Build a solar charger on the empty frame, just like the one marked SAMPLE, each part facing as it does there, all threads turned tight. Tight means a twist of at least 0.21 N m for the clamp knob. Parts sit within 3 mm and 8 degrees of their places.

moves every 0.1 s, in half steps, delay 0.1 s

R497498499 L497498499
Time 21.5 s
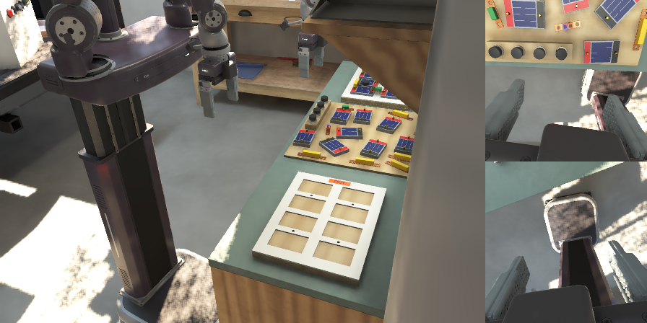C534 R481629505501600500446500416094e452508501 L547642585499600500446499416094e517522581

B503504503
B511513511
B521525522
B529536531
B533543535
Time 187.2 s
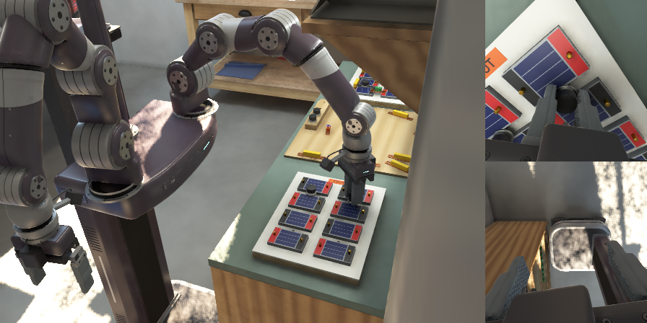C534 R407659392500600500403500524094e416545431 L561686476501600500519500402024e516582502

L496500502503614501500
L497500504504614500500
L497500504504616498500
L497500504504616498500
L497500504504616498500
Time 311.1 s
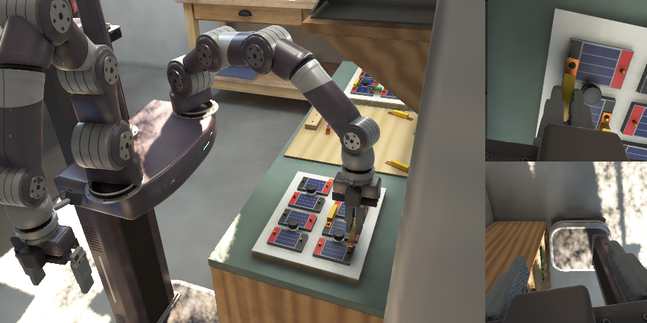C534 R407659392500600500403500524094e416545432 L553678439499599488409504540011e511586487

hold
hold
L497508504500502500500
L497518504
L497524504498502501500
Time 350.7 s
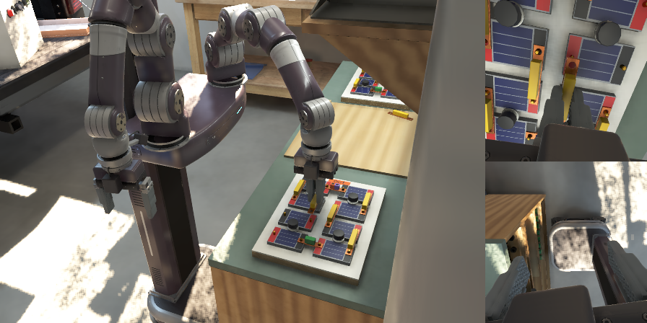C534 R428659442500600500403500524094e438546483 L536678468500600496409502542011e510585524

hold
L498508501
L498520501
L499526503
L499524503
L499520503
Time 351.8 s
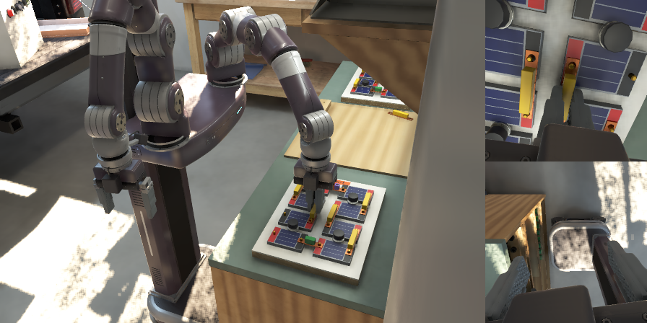C534 R428659442500600500403500524094e438546483 L535686468500600496409502541011e511589522

L499498503500500500510
L499498503500500500507
hold
hold
hold
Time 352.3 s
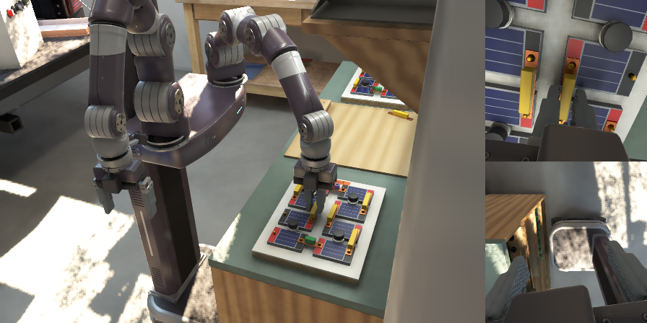C534 R428659442500600500403500524094e438546483 L535686468500600496409502541018e511589522

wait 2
L499486503
L504472507500496500500
L520464530500490500500
L539464559500486500508
L557470586499482498500
L568478604502478499500
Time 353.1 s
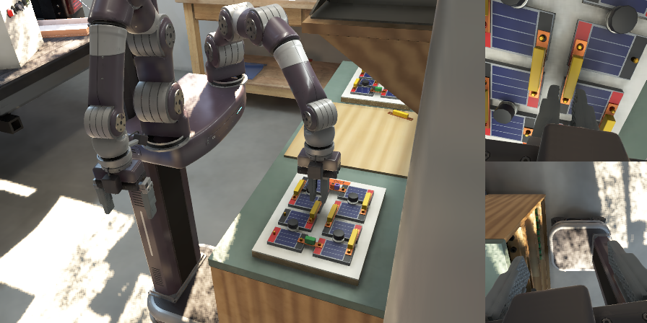C534 R428659442500600500403500524094e438546483 L539680473501600496407502536023e512583527

L576484614502476499500
L579488617502474499500
L577492618503472496500
L577492618503470496500
L577494618501468497500
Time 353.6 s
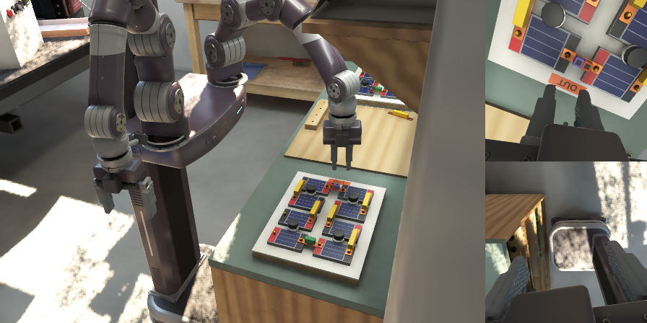C534 R428659442500600500403500524094e438546483 L559676501503600496401503515026e521573542

L579496617502466499500
L579498617502466499500
L577498618501466497500
L577500618502464495500
L577500618502464495500
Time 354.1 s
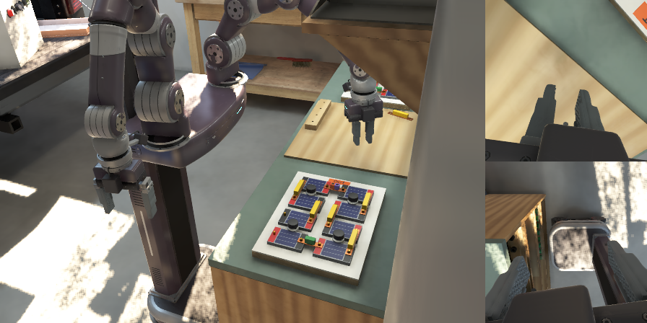C534 R428659442500600500403500524094e438546483 L579675530505600497401504486026e532571558

L579500617501466497500
L579500617501466497500
L579502617500466496500
L577504618500468496500
L577504618500470496500
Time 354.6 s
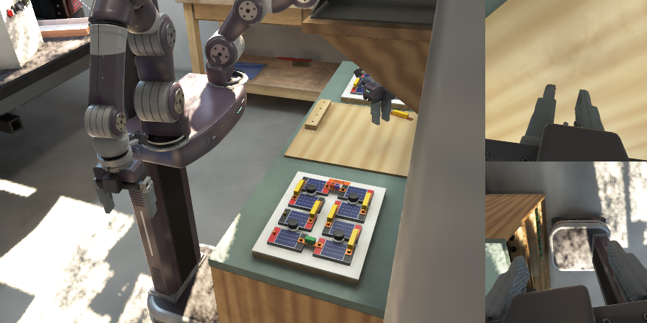C534 R428659442500600500403500524094e438546483 L600676559508600499410506456026e542576573

L576506616500472496500
L573510609500472496500
L566512599500474496500
L554514580500478496500
L541516562500482496500
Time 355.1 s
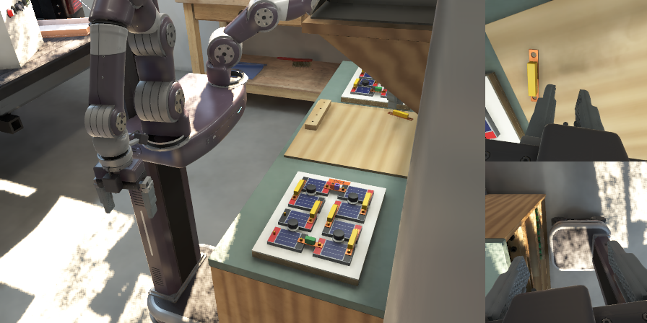C534 R428659442500600500403500524094e438546483 L619678587510600500424507435026e552588587

L525516541501486497500
L514514522501492497500
L506508508499496498500
L501502502
hold
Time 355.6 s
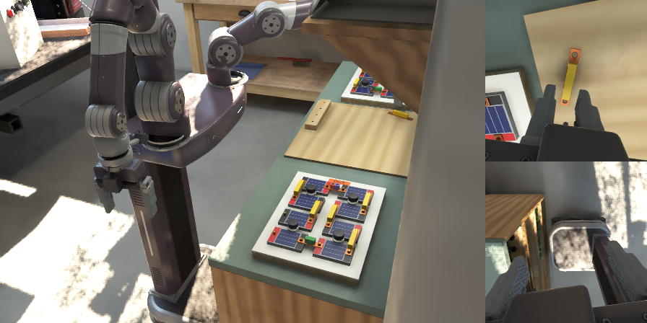C534 R428659442500600500403500524094e438546483 L626682596511599500431508428026e556597592

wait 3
L497498499
hold
hold
L497498499
hold
hold
L499504498501500502500
L500510496
